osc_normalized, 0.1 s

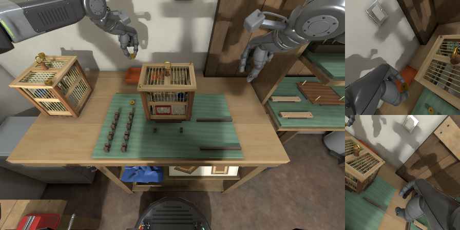R 459 -230 1129, 0 0 -100, 100 0 0, 30, tips 15 24 125, 24 69 125, 6 69 125, -10 40 66, -21 39 60. L 646 167 1085, 0 0 -100, -89 46 0, 10, tips 15 -29 124, 16 -63 125, 7 -45 63, -10 -43 56, -22 -41 51. Base. Head 0 50. Camera 82 0 1396, 62 0 -79, 0 -100 0

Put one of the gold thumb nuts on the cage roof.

[0.000, 0.000, 0.000, 0.000, 0.000, 0.000, 0.37, 0.000, 0.000, 0.000, 0.000, 0.000, 0.000, 0.000, 0.000, 0.000, 0.000, 0.000, 0.000, 0.000, 0.000, 0.000, 0.000, -0.152, 0.003, 0.002, 0.002, 0.035, 1.00, 0.000, 0.000, 0.000, 0.000, 0.000, 0.000, 0.000, 0.000, 0.000, 0.000, 0.000, 0.000, 0.000, 0.000, 0.000, 0.000, 0.000, 0.000, 0.000, 0.000]
